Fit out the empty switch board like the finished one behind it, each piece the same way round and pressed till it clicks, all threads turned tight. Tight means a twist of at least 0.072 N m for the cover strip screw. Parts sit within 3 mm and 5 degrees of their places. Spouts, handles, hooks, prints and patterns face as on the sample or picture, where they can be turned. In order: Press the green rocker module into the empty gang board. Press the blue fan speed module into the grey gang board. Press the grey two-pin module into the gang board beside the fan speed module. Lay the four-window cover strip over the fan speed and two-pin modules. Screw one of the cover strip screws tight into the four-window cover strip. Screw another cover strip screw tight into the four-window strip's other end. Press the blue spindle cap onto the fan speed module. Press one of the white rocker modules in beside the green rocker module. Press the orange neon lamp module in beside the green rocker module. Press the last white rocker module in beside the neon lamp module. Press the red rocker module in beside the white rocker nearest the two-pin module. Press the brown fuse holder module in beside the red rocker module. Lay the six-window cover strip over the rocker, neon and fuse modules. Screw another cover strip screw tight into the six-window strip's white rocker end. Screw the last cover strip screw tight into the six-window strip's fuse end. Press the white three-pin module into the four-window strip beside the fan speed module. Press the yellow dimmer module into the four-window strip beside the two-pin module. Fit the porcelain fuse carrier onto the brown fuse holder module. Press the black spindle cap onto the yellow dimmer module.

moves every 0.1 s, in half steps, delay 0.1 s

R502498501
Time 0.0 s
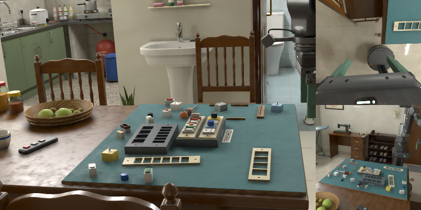C515 R581570488500600500518500598110e656461507

B503497500
B509490500
B518480500
B528471500
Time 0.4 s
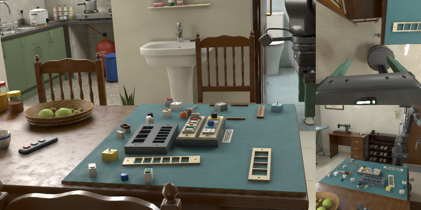C515 R579570491500600501518499598110e655461509

B535464500
B540458500
B543455500
B543454500
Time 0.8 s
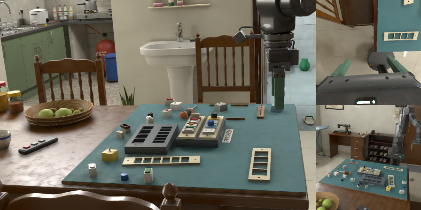C515 R567570510500600500518500598110e644461526

B542456500
B538460500
B533466500
B526473500
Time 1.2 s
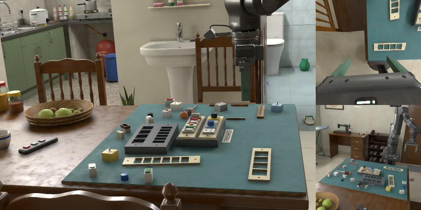C515 R553570532500600500518500598110e630461548

B517482500
B508491500
hold
R503500497
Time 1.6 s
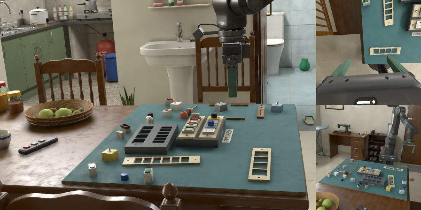C515 R548570540500600500518500598110e624461558

hold
hold
hold
hold
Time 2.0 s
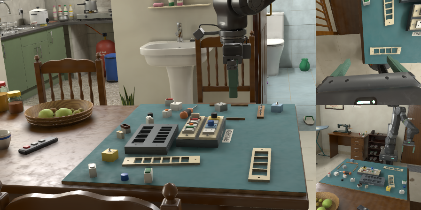C515 R548570539500600500518500598110e624461558

hold
R499490502500500500460
R495480503500500500460
R482478506500498500460
R465484510
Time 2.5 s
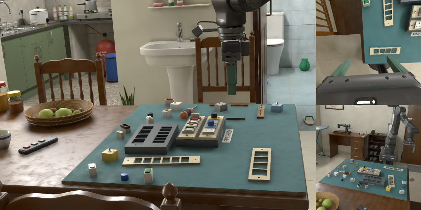C515 R547567539500600500518500598110e624461558

R446504514500496500460
R432528515500496500471
R421556519500496500500
R415574520499494502500
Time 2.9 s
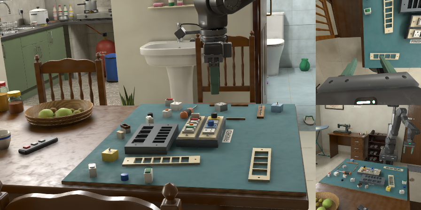C515 R534570542500600500516500599068e615465557

R412584523499494502500
R412588523500494503500
R412590520502494501500
R415588520500496500500
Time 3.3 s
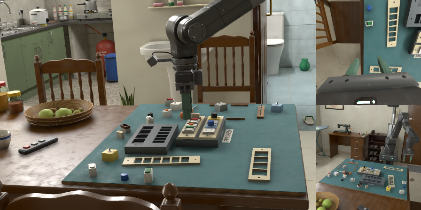C515 R515589546500600500511500599056e594477554

R418588519499496502500
R422586520500494503500
R433584517
R444580513499496502500
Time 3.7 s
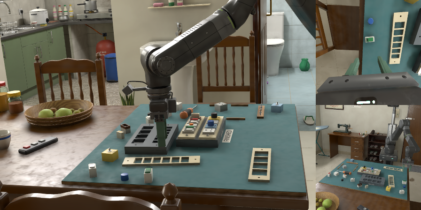C515 R497608550501600500507499600056e575494553

R458568509
R472552508
R488528505
R495512503
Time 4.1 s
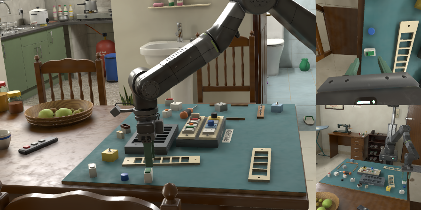C515 R489622552501600500506500600056e564508553

R499502502
hold
hold
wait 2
R504496501
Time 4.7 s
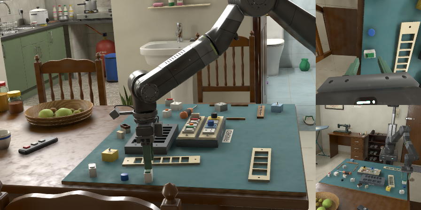C515 R488623552500600500506500600056e564510553

hold
hold
hold
R500498503
R499500504
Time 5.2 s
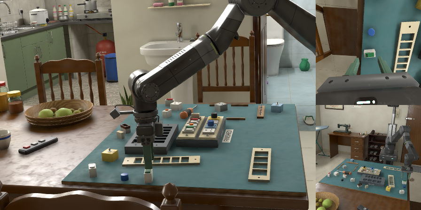C515 R488623552500600500506500600056e564509553

R496504507
R496506507502500501500
R499514507
R502524504
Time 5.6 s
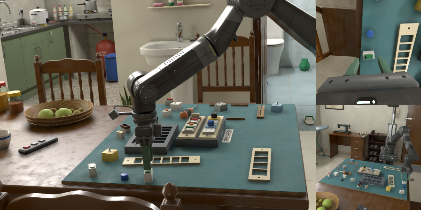C515 R487624553500600500506500600056e563511553

R502528501
R502524501
R502516501
R502508501
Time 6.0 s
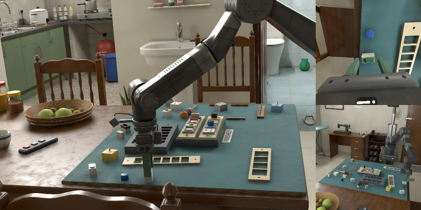C515 R487630553500600501506499600056e561514553

hold
hold
R504498501500500500460
R503498503500500500460
R502498501500500500460
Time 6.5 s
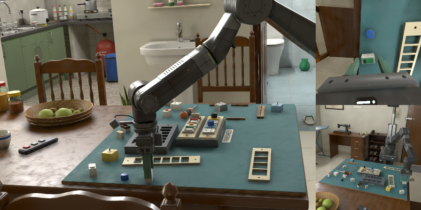C515 R487630553500600501506499600056e561515553

hold
hold
R502498501499500502461
hold
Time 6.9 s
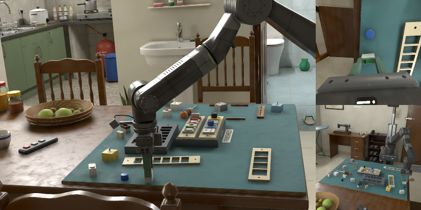C515 R487630553500600501506499600039e561515553

R503492503500498500500
R504484508500496500500
R507466529500488500500
R510450553500476500500
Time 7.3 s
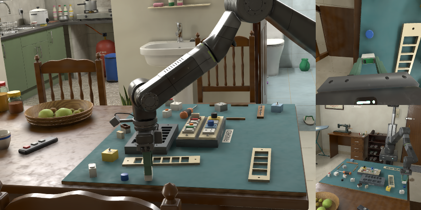C515 R488628555500600500504500600039e561514553

R515444584500464500500
R520452606500452500500
R521468620500446500500
R521484623500444500500
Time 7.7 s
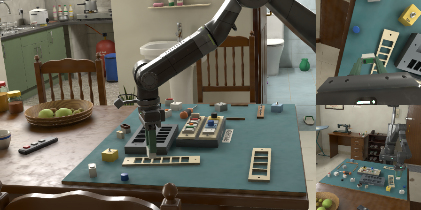C515 R490618574499600500474500597039e565505563

R521496623501444498500
R521498623500444500500
R521498623500444500500
R521498623502444501500
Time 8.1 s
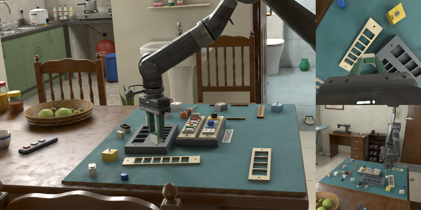C515 R494617600500600499437501578039e566503578

R523498622502444501500
R521498620500444500500
R521498615500446500500
R518500605502452501500
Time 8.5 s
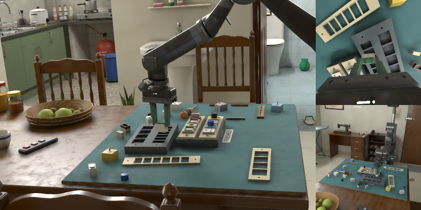C515 R498617627500600499411500546039e567504593

R517508585503460500500
R512518563501470498500
R506520536500482500500
R504516514
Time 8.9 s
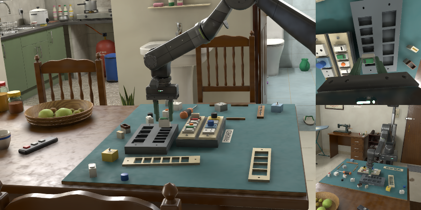C515 R501620644501600499402501520039e567509603

R502506504502498501500
hold
hold
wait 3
R501500496
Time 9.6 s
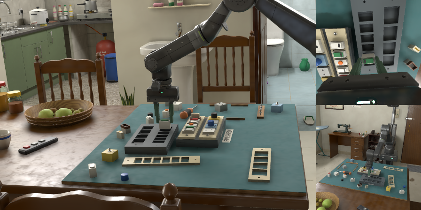C515 R501621645500600500402500518039e566510605

hold
hold
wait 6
R500502500
R500506500500502500500
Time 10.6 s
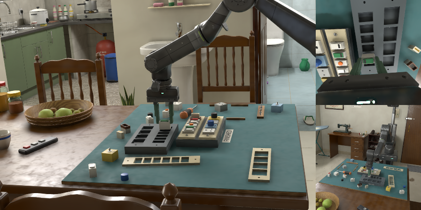C515 R501622644500600500402500519039e566510605

R500508500
R500510500
R501512498
R501514498
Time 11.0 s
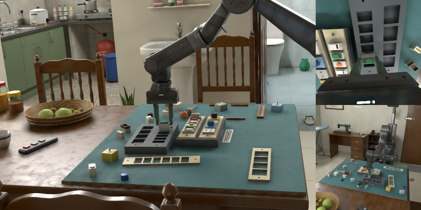C515 R501624645500600500402500519039e565512605

R500520497
R500524497
R501526496
R501528496
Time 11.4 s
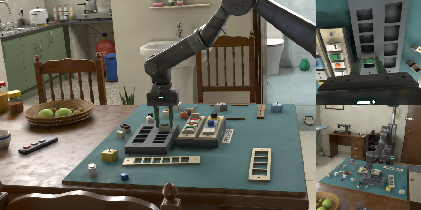C515 R501625645500600500402500519039e565513605

R500524497
hold
R500516497
R500510497
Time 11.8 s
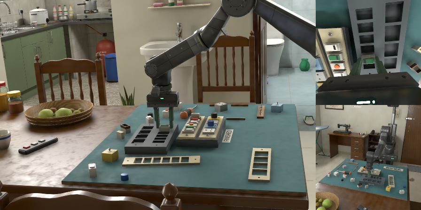C515 R501626645500600500402500519039e564514605

R500504497
R500502497
R500500497
hold
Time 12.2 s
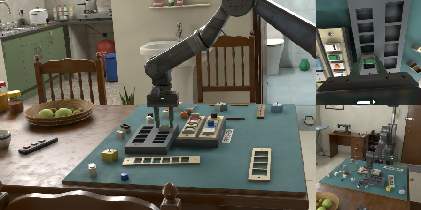C515 R501626645500600500402500519039e565514605

hold
R500500497499500502517
hold
hold
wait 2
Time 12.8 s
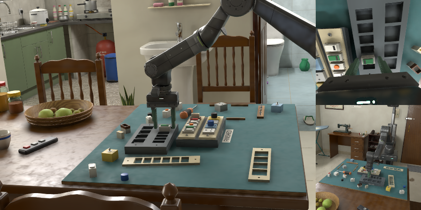C515 R500627645500600500402500519056e565514605

hold
R501494498
R501488498
R509474502500504500500
R520458507500508500500
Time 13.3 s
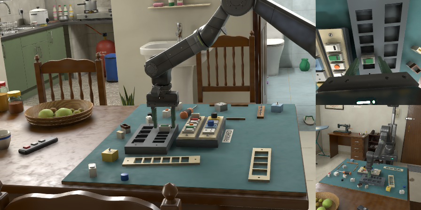C515 R500626645500600499402500519056e565513605

R541452519500518500500
R571462534500532500500
R595478546500544500500
R611490552500550500500
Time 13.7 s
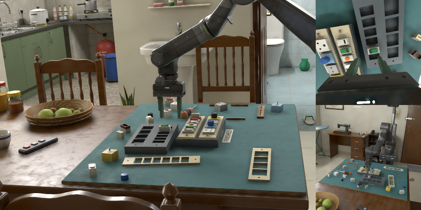C515 R509617649500600500406500533056e571504607

R614496555501552498500
R615498556500552497500
R615500556498552499500
R615500556500554500500
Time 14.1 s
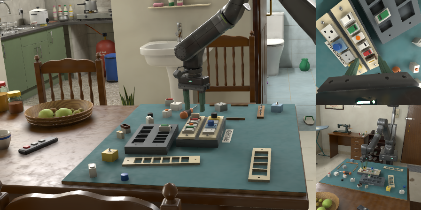C515 R533616661500600500425500566056e583495615

R616498554501554498500
R616498554501552498500
R615498556501552498500
R615498556500554500500
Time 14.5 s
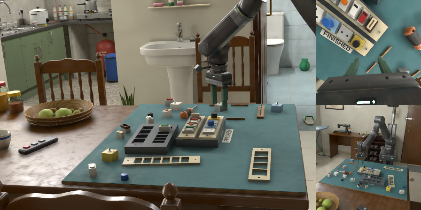C515 R558616674499600500457500590056e594489623

R615498556500552500500
R616498554501552498500
R615498553501552498500
R615498553501554498500
